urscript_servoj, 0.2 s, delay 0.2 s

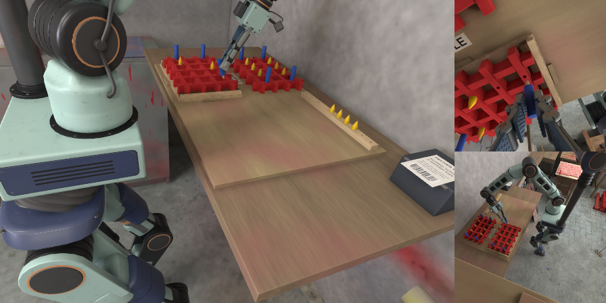R joints -28 38 0 87 17 76 31, 401 286 979, -43 9 -90, -18 -98 -2, 15. Torso joints 362. Base. Camera 64 -506 1273, 35 73 -59, 93 -36 10
servoj([-0.4880, 0.6582, 0.0011, 1.5143, 0.2925, 1.3329, 0.5403])
rq_move(228)
set_torso([0.362])
set_base([0.000, 0.000, 0.0000])

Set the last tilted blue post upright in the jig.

servoj([-0.3930, 0.8853, 0.0322, 1.2413, 0.3708, 1.6202, 0.5282])
rq_move(255)
